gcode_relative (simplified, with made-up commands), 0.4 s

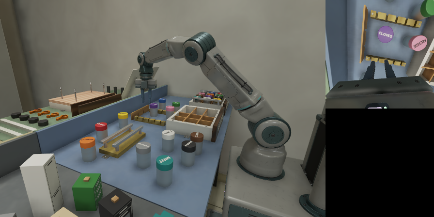R 639 -137 118, -1 1 -100, -97 -25 1, 26. Base. Camera 181 673 363, 38 -87 -30, -91 -41 2

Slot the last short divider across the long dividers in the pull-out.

G91 G1 X62.0 Y-3.9 Z-9.1 A0.0 B0.1 C-13.5 S26.5
